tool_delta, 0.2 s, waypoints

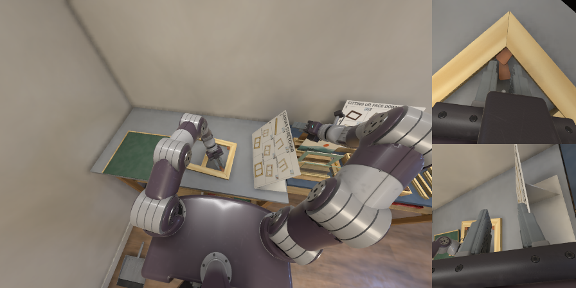R 400 532 456, -28 62 74, 86 50 -9, 40. L 26 842 403, 37 81 -46, -89 16 -43, 22. Base. Camera 879, 0 83 56, 100 0 0

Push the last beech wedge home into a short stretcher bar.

R500500500 L500498500494498537520 B500500500
